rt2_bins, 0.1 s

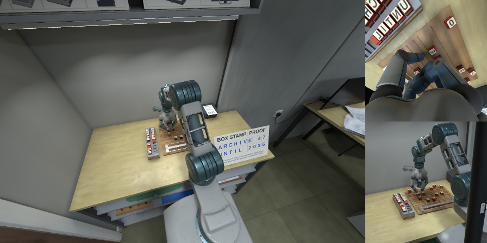R 642 88 70, 0 2 -100, 16 -99 -2, 21, tips 0 -20 158, -23 0 97, 0 20 158, 15 0 128. Base. Camera 18 143 752, 68 -17 -71, -24 -97 0

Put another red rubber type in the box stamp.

0 142 106 128 127 127 135 221 128 128 128 128 128 128 128 128 128 128 128 128 128 128 128
